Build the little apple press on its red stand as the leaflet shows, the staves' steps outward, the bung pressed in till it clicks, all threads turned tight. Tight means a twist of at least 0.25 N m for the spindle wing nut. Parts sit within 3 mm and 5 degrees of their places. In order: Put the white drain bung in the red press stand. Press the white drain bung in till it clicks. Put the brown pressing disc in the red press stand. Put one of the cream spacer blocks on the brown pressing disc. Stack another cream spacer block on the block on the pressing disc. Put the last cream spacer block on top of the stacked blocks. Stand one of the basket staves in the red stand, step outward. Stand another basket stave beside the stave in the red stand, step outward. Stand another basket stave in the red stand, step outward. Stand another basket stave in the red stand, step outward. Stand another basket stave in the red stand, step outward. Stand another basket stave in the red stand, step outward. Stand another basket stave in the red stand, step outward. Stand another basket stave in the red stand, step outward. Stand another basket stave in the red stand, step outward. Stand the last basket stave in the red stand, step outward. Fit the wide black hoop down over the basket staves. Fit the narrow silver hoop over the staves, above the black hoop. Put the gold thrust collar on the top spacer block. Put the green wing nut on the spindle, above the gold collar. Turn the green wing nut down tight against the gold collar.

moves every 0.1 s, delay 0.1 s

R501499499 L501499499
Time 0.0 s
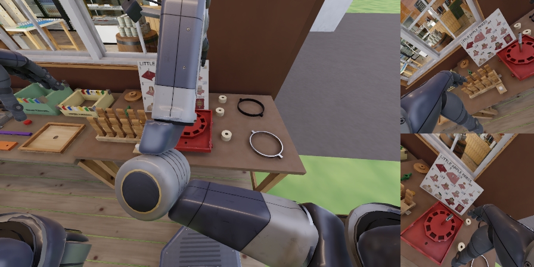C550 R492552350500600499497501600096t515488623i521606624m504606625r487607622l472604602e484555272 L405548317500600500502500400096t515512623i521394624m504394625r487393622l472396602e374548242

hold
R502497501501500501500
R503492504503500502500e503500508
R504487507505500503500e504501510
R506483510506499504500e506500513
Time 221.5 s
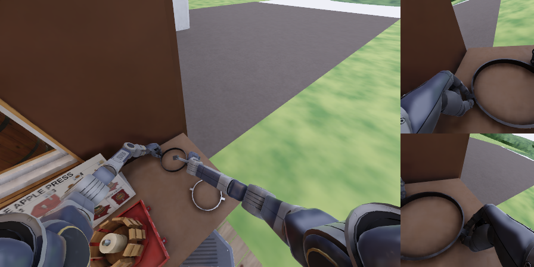C550 R480697357467594508525500597000t515536624i516556625m506544572r490540564l479540557e551626280 L432698369533594491476499403000t515461624i516441625m506456571r490460563l479461557e411612282

Rm500500497r500500497 Lm500500497r500500497l500500498
Rm500500497r500500497l501501498 Lm500500497r500500497l500500498
Rm500500497r500500497l500500498
Lt504469484m500500497r500499497l500499498
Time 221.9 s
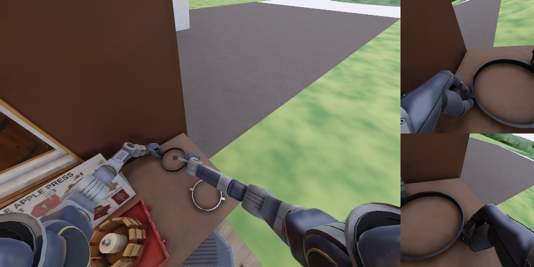C550 R481697357467594508525500597000t516536624i517557625m506544567r490540560l479540554e551626280 L432698369533594491476500403000t515461624i517441625m506456567r491460559l479460554e411612282

Rm500500497r500501497l500500498
L502497498m500500497l500499498
Rm500500497l500501498 Lm500499498r499499499
hold
Rm500501498r500501499l500501499
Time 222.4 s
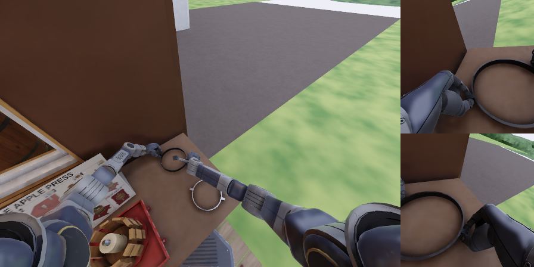C550 R481697357467594508525500597000t516536624i517557625m507544564r490541557l478541551e551626280 L432697369533594491476500403000t516461624i517441625m506455563r490458557l478459552e411612281

R500497498 L501497498m500499499r500499499l500499499
R500494498 L501493498
R500488498r499501499l500501500 L501487498
R501480496 L502479496e483494492
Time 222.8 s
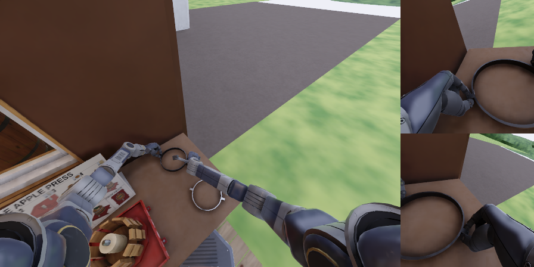C550 R480695357467594508525500597000t516536624i517557625m507545563r490542556l478542551e552627279 L432695369533594491476499403000t516461624i517441625m506454563r490458556l478458551e409611280

R501471494 L502470494e477490488
R500462493 L501462492e474486486
R500456492 L501456491e474483486
R501453490500499500500 L502453489500500499500e475480487
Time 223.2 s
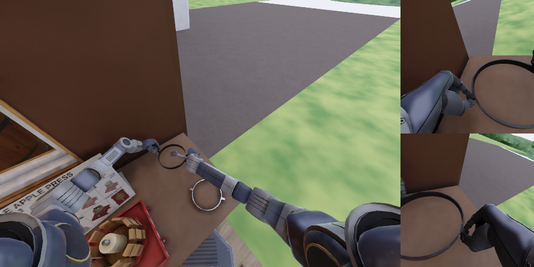C550 R481679354467594508525500597000t516536624i517557625m507545563r490542556l478542551e555628277 L432679366533594492476500403000t516461624i517441625m506454563r490458556l478458551e397605273

R501451490 L503451489e477478488
R501451490 L503451490e479477490
R501450490 L503450490e481477492
R501450490 L502450490e484477493
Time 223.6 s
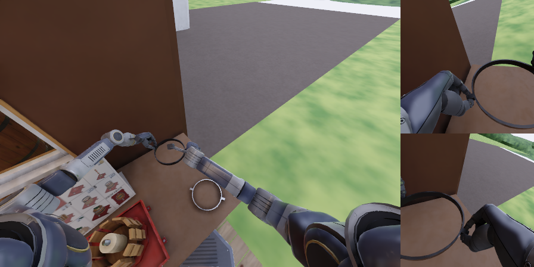C550 R481658350467594508525500597000t516536624i517557625m507545563r490542556l478542551e557628278 L432658362533594492476500403000t516461624i517441625m506454563r490458556l478458551e387595268

R501451491 L502451490e486477494
R500452491 L502453490e488477495
R500457491 L502458491e490479496
R501464492 L502465493e493483497
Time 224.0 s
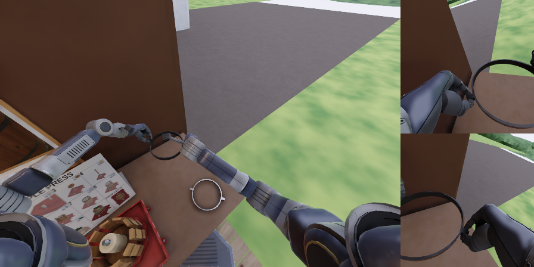C550 R481638347467594508525500597000t515536624i517557625m507545563r490542556l478542551e555624284 L432638358533594492476500403000t516461624i517441625m506454563r490458556l478458551e381585264

R501473494 L502474494e496488500
R500481496 L502482496
R500489497 L502489497
L502495498
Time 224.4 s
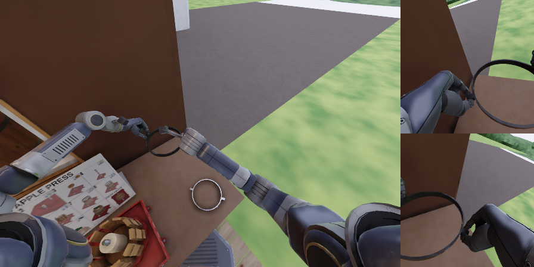C550 R481630345467594508525500597000t515536624i516557625m507545563r490542556l478542551e554622287 L432629357533594492476500403000t515461624i517441625m506454563r490458556l478458551e379581263

hold
hold
B498501499
B492503496
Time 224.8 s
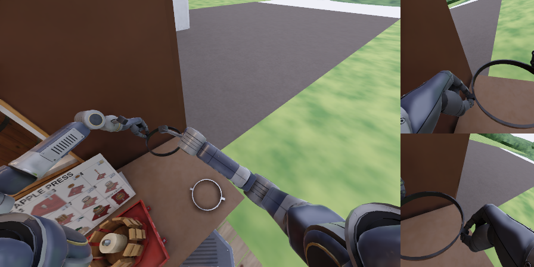C550 R481630345467594508525501597000t515536624i516557625m507545563r490542556l478542551e554622287 L432629357534594491476500403000t515461624i517441625m506454563r490458556l478458551e379581263

B484507493
B476511489
B468514485
B461517482
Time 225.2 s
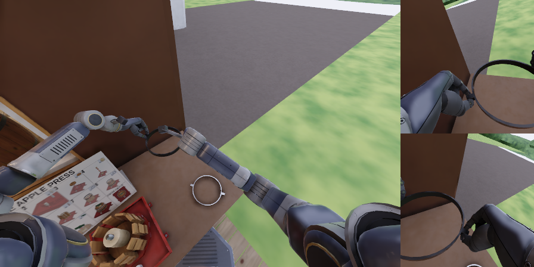C550 R481630344467594508525501597000t515536624i516557625m507545563r490542556l478542551e553622286 L432629356534594491476500403000t515461624i517441625m506454563r490458556l478458551e379581261

B455520480
R500499499 Lt505469484i506532483r500499500 B450523477
B445525475
B442526473
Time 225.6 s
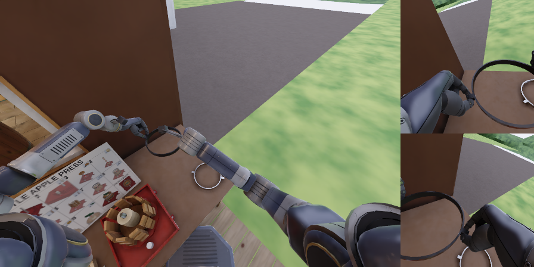C550 R481630344467594508525501597000t515536624i516557625m507545563r490542556l478542551e553622287 L432629356533594491476500403000t515461624i516441625m506454563r490457556l478458551e379581262

B440527472
B439528472
B439528472
B440527472
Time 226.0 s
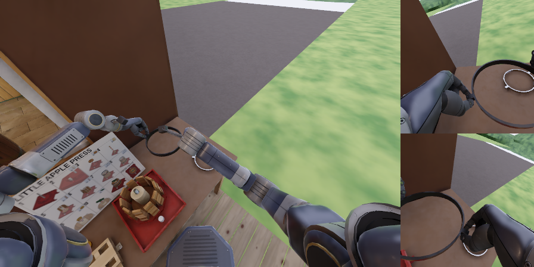C550 R481630345467594508525500597000t515536624i516557625m507545563r490542556l478542551e554622288 L432629357534594491476500403000t515461624i516441625m506454563r490457556l478458551e379581263

B442526473
B445525475
B449523477
B454520479
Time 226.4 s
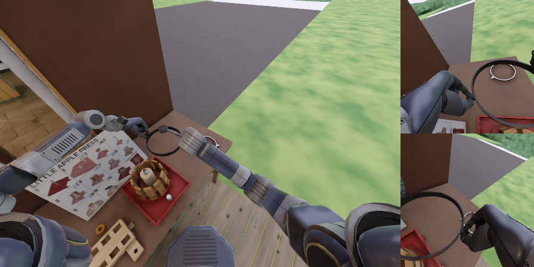C550 R481630345467594508525500597000t515536624i516557625m507545563r490542556l478542551e554622288 L432629357534594491476500403000t515461624i516441625m506454563r490457556l478458551e379581264

B461518481
B468515485
B475511489
B483507492
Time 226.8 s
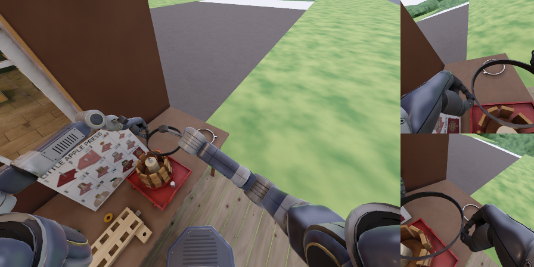C549 R481630346467594508525500597000t515536624i516557625m507545563r490542556l478542551e554622289 L433629358534594492476500403000t515461624i516441625m506454563r490457556l478458551e380581265

B491504495
hold
hold
hold
